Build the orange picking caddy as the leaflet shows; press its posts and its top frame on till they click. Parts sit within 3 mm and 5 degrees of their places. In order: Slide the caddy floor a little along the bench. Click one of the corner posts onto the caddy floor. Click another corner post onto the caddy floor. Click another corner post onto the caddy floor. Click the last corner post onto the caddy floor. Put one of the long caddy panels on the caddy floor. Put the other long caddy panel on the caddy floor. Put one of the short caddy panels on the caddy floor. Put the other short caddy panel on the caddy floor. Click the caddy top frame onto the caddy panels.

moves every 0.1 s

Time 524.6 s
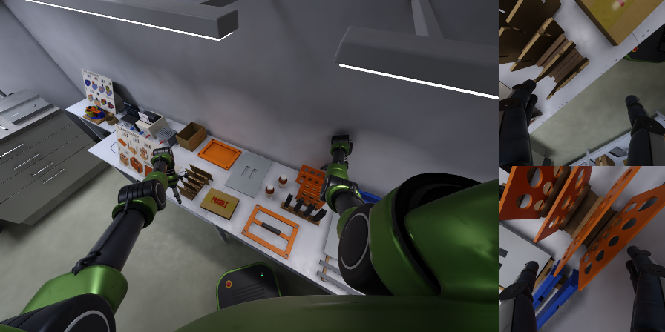C554 R615706374500600500476500597126t500425646i512574647m488574647e576632314 L400712360500600500524500403126t500575645i512426647m488426647e418618302

R499499498 L500498497
R497496501503499499500 L499497499502500501500
R493492505508498496500 L499494501505500502500
R490487507513499494500 L498492501509500503500
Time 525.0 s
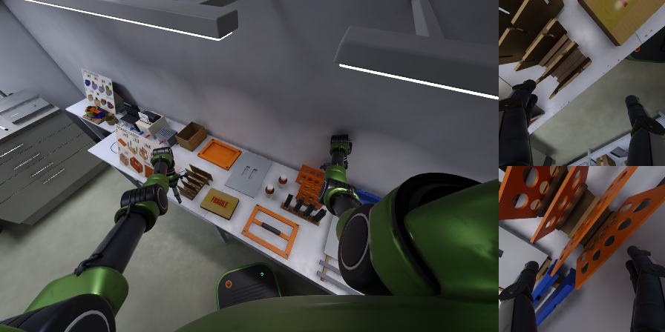C555 R614705375502600505475496597126t500425646i512574647m488574647e574634312 L399711361499600503524503403126t500575645i512426647m488426647e419621299

R489481506516500491500 L497489503512500503500
R490475503518502490500 L497488505513500504500
R492472500519505489500 L497487507514500504500
R492469497520507489500 L497486508515499504500
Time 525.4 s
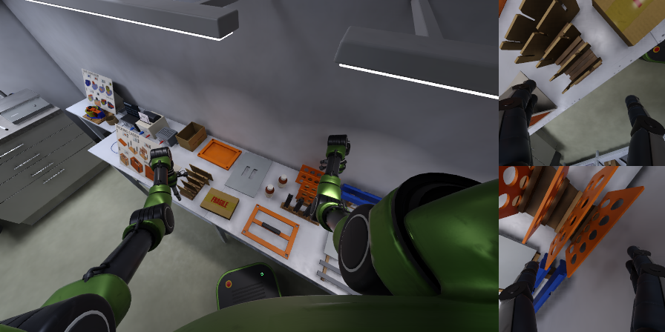C554 R611696378515595526477478595126t500425646i512574647m488574647e568644301 L398707364494598519523520405126t500575645i512426647m488426647e422633289

R492466495520508490500 L497485507516499504500
R490462491520508490500 L497483506516497503500
R489459488520508491500 L498482503516496502500
R487456484520508491500 L498480501515495500500
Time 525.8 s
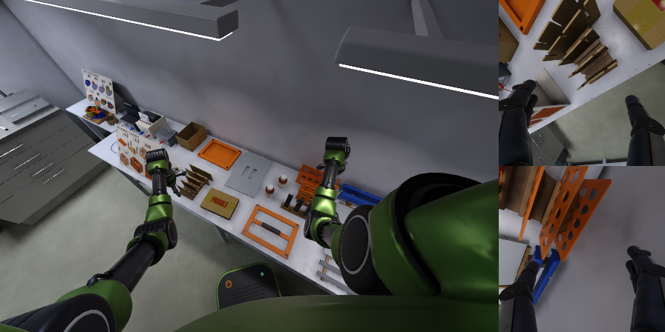C554 R608683376529584546482458589126t500425646i512574647m488574647e561651289 L397701366490592537526538411126t500575645i512426647m488426647e425641280

R486454481520508492500 L499479499515494499500
R485452478520509493500 L500478498514493498500
R485451476521509495500 L500478496514492497500
R483450474521509497500 L500478496513492497500
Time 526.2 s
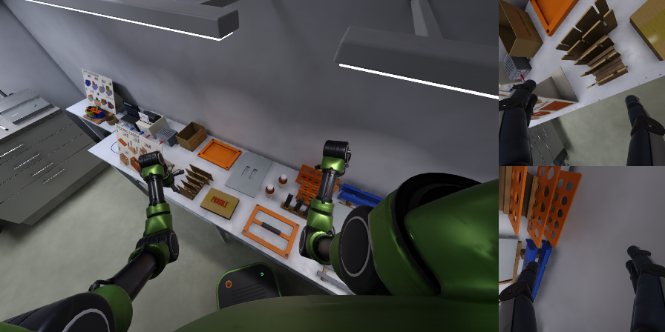C554 R603666369541568561486439578126t500425646i512574647m488574647e556656277 L397693367488585551534552422126t500575645i512426647m488426647e426646272

R483450471521508498500 L501478496513492497500
R482450470521508499500 L501477496513492496500
R481450469522508500500 L501477494513492496500
R481452469521509502500 L500475493513491495500
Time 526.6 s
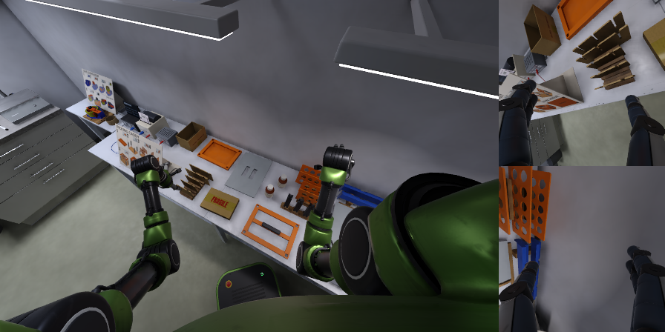C554 R597648359549550572493421560126t500425646i512574647m488574647e551658265 L398685366486577562544561434126t500575645i512426647m488426647e428650265

R481456469521509503500 L499474492512491494500
R481470474518511507500 L499472491511490493500
R481489481514512510500 L498472489510490492500
R481504489511513514500 L497470487509490492500
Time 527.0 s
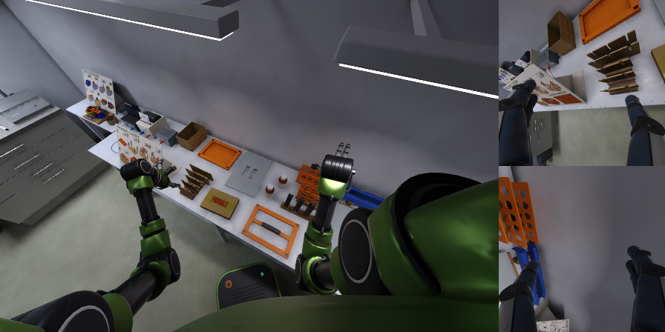C554 R590639351555540574507410543126t500425646i512574647m488574647e549658256 L397675363484570570557564449126t500575645i512426647m488426647e429653259

R482509494509514515500 L497469486508490491500
R481509497509514516500 L497468485507490490500
R481509497508514517500 L496468484506490489500
R480509497507514518500 L496468483506491488500
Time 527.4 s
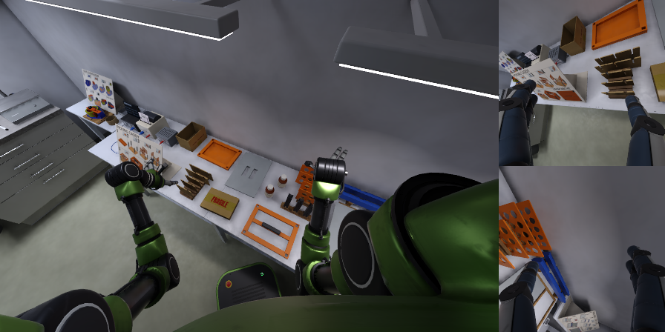C554 R584642350559543568531410530126t500425646i512574647m488574647e548658252 L396664358484566574570560462126t500575645i512426647m488426647e428654255

R479510496506514518500 L495467482506491488500
R478510495506513518500 L495467482506490488500
R477511494505513518500 L495467483505490489500
R476510494504513519500 L496468483505490489500
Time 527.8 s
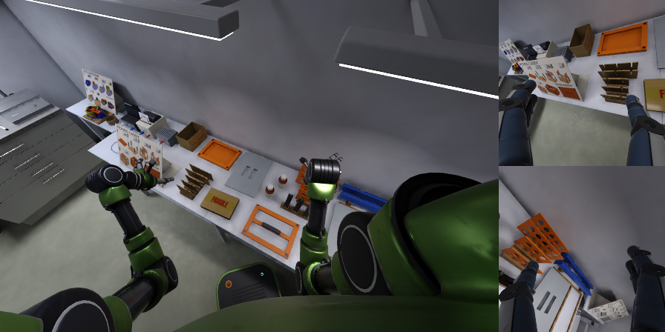C554 R576646349560552561554418517126t500425646i512574647m488574647e548658251 L394653352484563576582552474126t500575645i512426647m488426647e427654252

R475511494502513520500 L496468483505491489500
R473511493501512520500 L496468483506491488500
R471511493500511520500 L495467483506490488500
R468509493500510520500 L496467483506490488500
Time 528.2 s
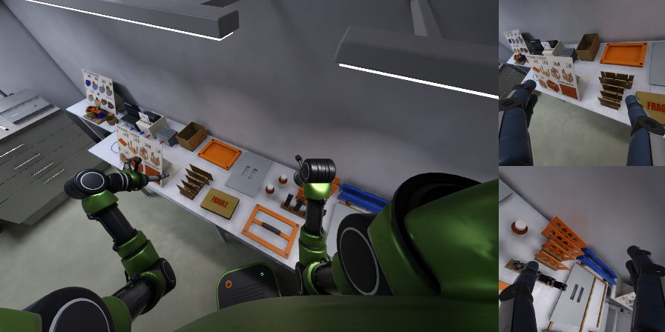C554 R566650347555564554574433506126t500425646i512574647m488574647e549658252 L392642347484560578591540488126t500575645i512426647m488426647e426654251

R466508493499510521500 L496467482505490489500
R464505496500509522500 L496467482505491489500
R461501501501507523500 L496467483505491488500
R459495508504502522500 L495468483506491488500
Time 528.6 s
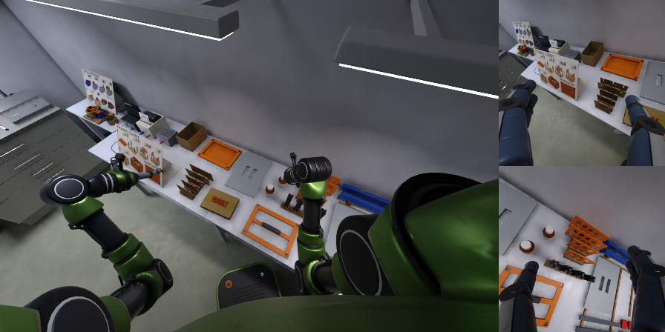C554 R553652346541577549589454497126t500425646i512574647m488574647e549658253 L391630341483558580596527500126t500575645i512426647m488426647e423654250

R458489514508497520500 L496468483506490488500
R459483519511493518500 L496468483506490489500
R460478521513491517500 L497469483505491489500
R462475523514491516500 L497471485505492490500
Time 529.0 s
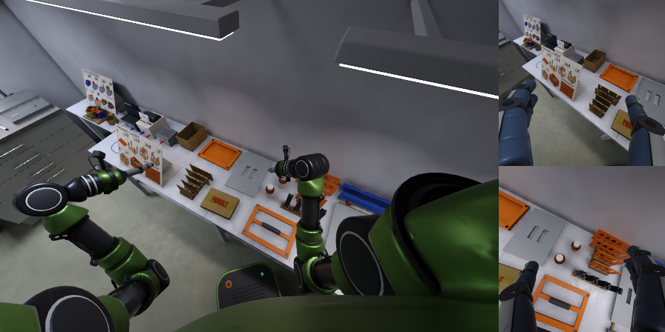C554 R537646353520577561597475500126t500425646i512574647m488574647e549658256 L389619336482555581598513513126t500575645i512426647m488426647e421654250

R464474523514492516500 L497474486504492491500
R468478525512493515500 L497477488504493493500
R473485526509494515500 L498481490503494494500
R479493524506496513500 L499484492503496495500
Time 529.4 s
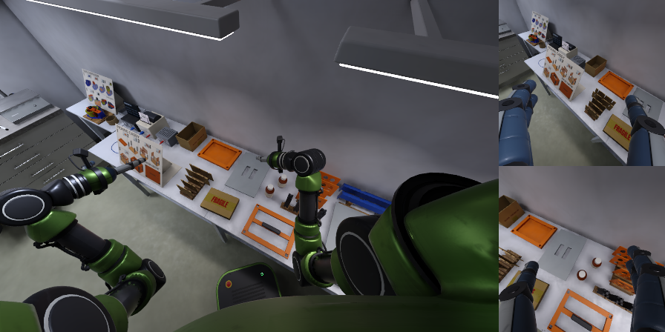C554 R526639363502570571600492505126t500425646i512574647m488574647e548658261 L388612332480554582598504521126t500575645i512426647m488426647e418653250

R486498521503497511500 L500488493502497496500
R492500514502498507500 L500491495501498497500
R497499507
hold
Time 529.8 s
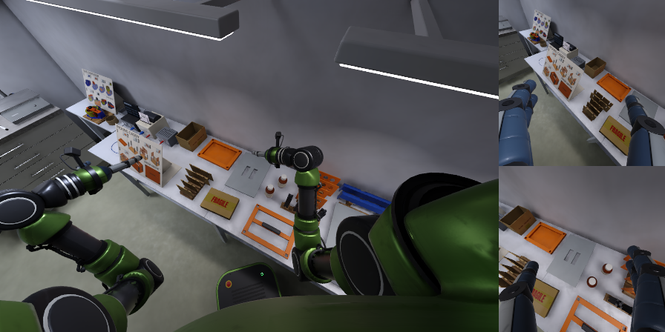C554 R522639368495568573600500507126t500425646i512574647m488574647e548658264 L388609330480553582597500524126t500575645i512426647m488426647e416652250

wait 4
L501499498
hold
R501499498
hold
hold
hold
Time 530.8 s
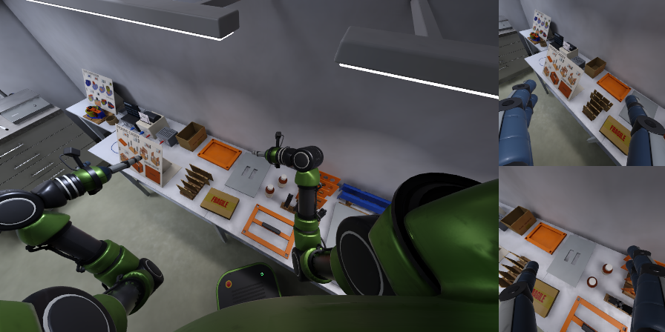C554 R522639368495568573600500507126t500425646i512574647m488574647e548658264 L388609330480553582597500524126t500575645i512426647m488426647e416652251

B500501500
B501506497
B504516493
B507528489
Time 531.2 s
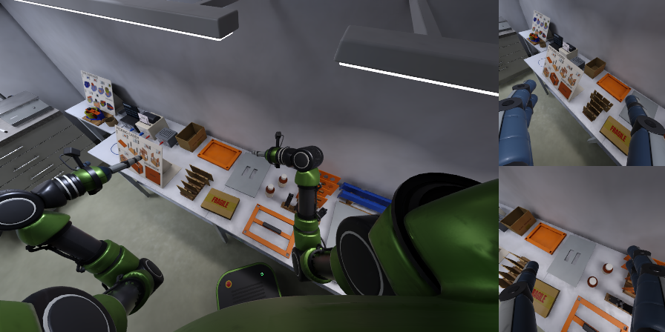C554 R522639368495568573600500507126t500425646i512574647m488574647e547658264 L387608330480553582597501524126t500575645i512426647m488426647e415652250

B509538485
B511547481
B513554478
B515558477
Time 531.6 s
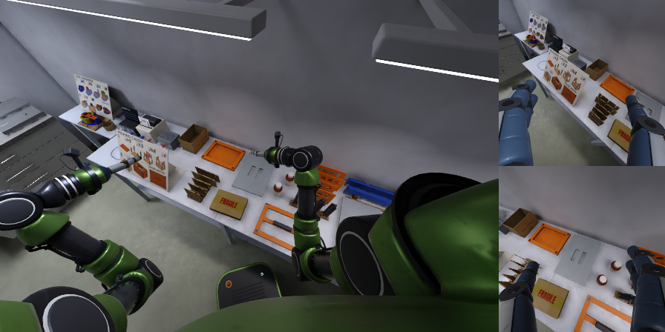C554 R522639368495568573600500507126t500425646i512574647m488574647e551658265 L387609330480553582597500524126t500575645i512426647m488426647e419652250

B515560476
B515560475
B514557476
B513553478
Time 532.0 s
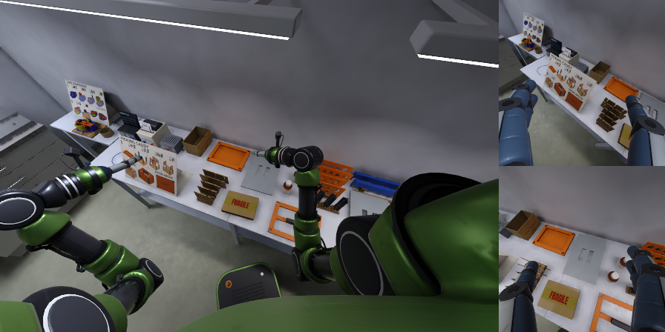C554 R523639368495568573600500507126t500425646i512574647m488574647e551658264 L388609330480553582597500524126t500575645i512426647m488426647e420652250

B512547481
B510540484
B507530488
B504519492
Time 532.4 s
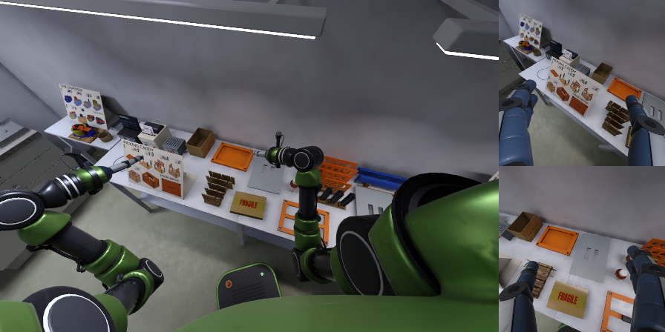C554 R524639368495568573600499507126t500425646i512574647m488574647e551658264 L389609330480554582597500524126t500575645i512426647m488426647e420652250

B502508496
B505506497
B512512494
B521521488
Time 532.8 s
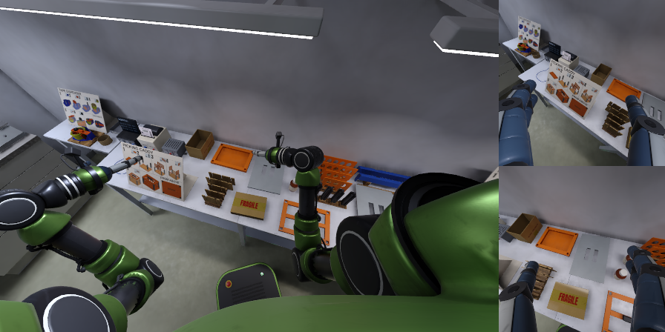C554 R522639368495568573600500507126t500425646i512574647m488574647e546658265 L387608331480553582597501524126t500575645i512426647m488426647e414652251

B529529484
B537537480
B543543477
B546546475
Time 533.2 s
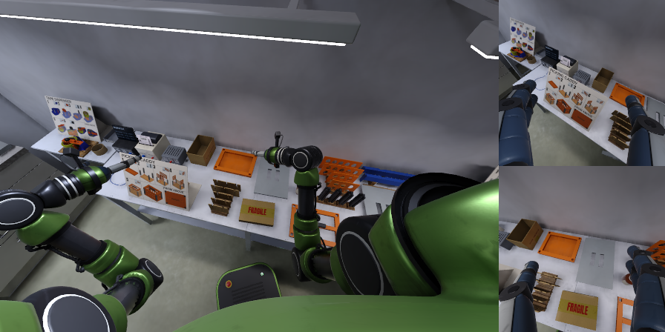C554 R522639368495568573600500507126t500425646i512574647m488574647e551658263 L387609331480553582597500524126t500575645i512426647m488426647e419652248

B546546474
B546545474
L506497497 B543543476
B539539478
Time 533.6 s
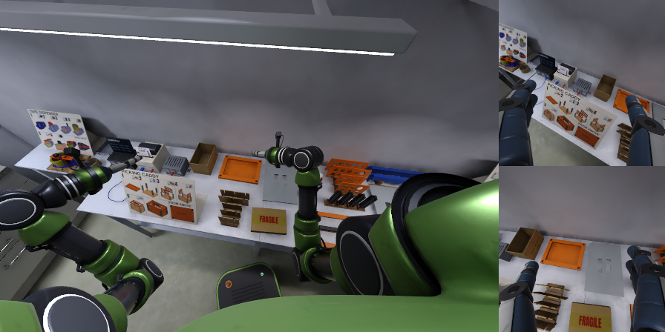C554 R523639367495568573600500507126t500425646i512574647m488574647e551658262 L388609330480554582597500524126t500575645i512426647m488426647e419652248

B533533481
B527526486
B518518491
B509509495
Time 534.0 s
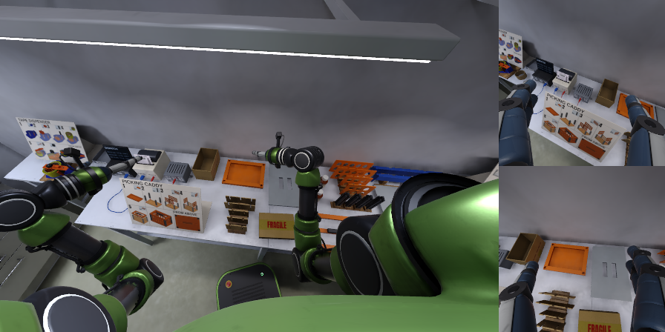C555 R524639367495568573600499507126t500425646i512574647m488574647e551658262 L389610330480554582597500524126t500575645i512426647m488426647e419652249

hold
hold
hold
hold
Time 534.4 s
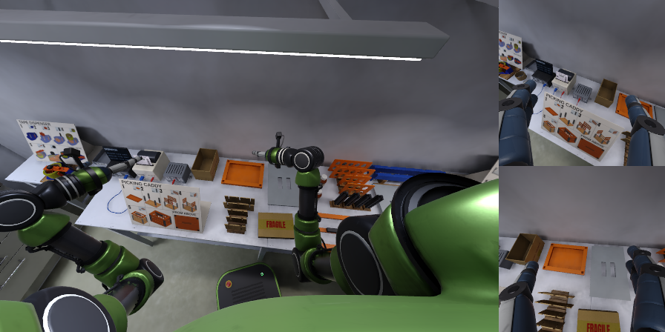C554 R522639368495568573600500507126t500425646i512574647m488574647e547658264 L388608330480553582597500524126t500575645i512426647m488426647e415652251

hold
hold
hold
hold
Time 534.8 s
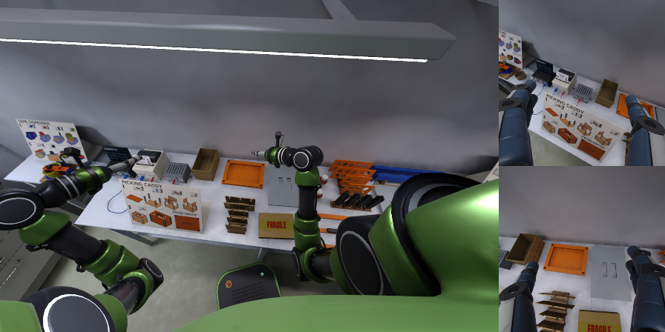C554 R523639368495568573600500507126t500425646i512574647m488574647e549658263 L388609330480554582597500524126t500575645i512426647m488426647e417652250

R503499497
hold
hold
hold
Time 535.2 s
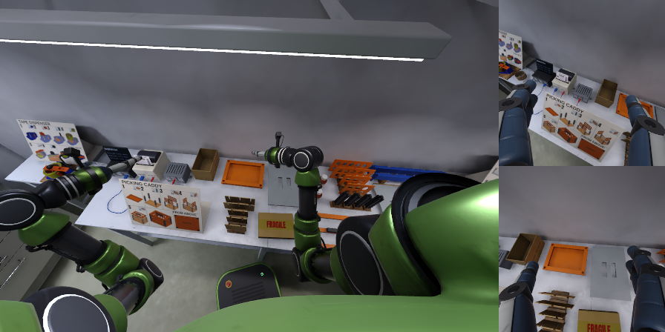C554 R522639368495568573600500507126t500425646i512574647m488574647e548658264 L388609330480553582597500524126t500575645i512426647m488426647e416652251

R500501500 L500501500
R500506499e500506500 L500506499e500506500
R501514498e500515500 L501514498e500515500
R501523498e500523500 L501523498e501523499
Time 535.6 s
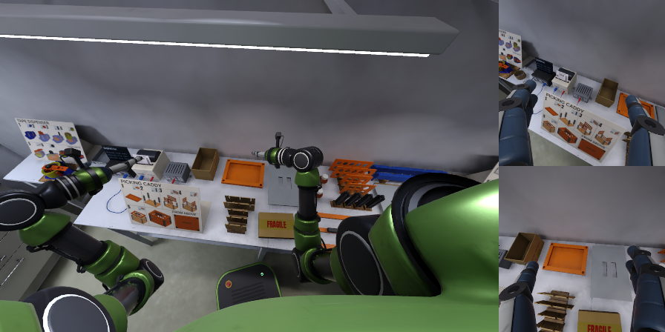C554 R523640368495568573600500507126t500425646i512574647m488574647e548657263 L388609330480553582597500524126t500575645i512426647m488426647e417651250

R501528499e500526498 L501528498e503527498
R501530499e500526497 L501530499e504527497
R501527499e500525499 L501527499e502526499
R501521499e500525504 L501520499e496523504
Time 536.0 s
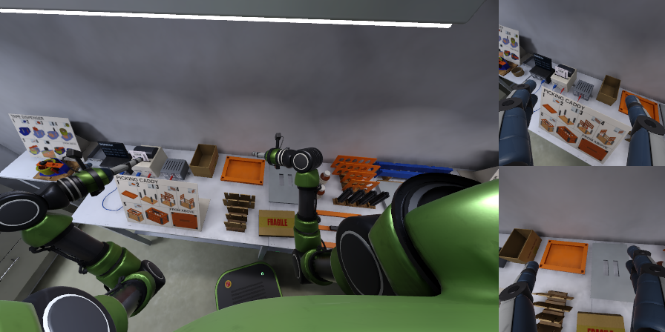C554 R523641368495568573600500507126t500425646i512574647m488574647e548657262 L388611330480553582597500524126t500575645i512426647m488426647e418652249

Re499517506 Le494515505
hold
hold
hold
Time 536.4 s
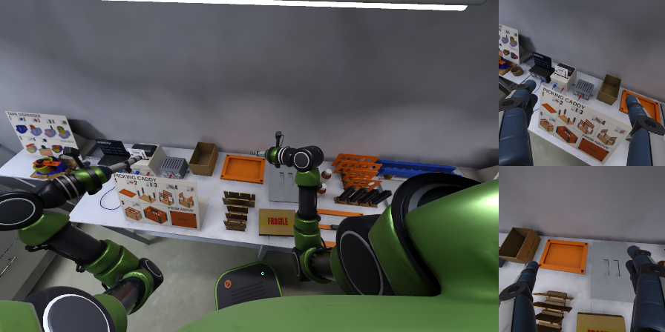C554 R523639368495568573600500507126t500425646i512574647m488574647e548658264 L388609330480553582597500524126t500575645i512426647m488426647e416652250

hold
R492510505496501500500t500505500i500495500m500495500
R482522513491502500500t500512500i500488500m500488500
R472533521486502499500
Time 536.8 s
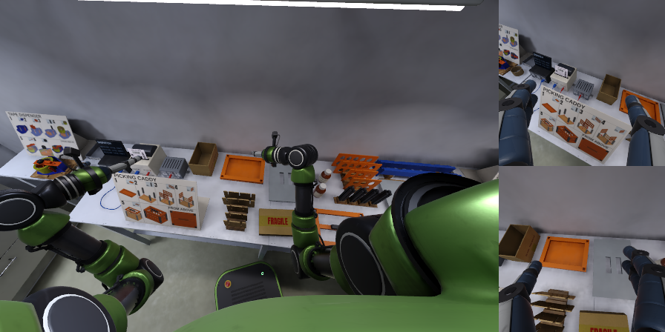C554 R519644371496573569600500506115t500433646i512565647m488565647e547658266 L388609330480553582597500524126t500575645i512426647m488426647e416652251

R468540526483503499500t500511499i500489499m500489499
R465543528481503499500t500504501i500497501m500497501
R464545528480504499500t500518502i500486502m500486502
R463545528480503499500t500504500i500497500m500497500
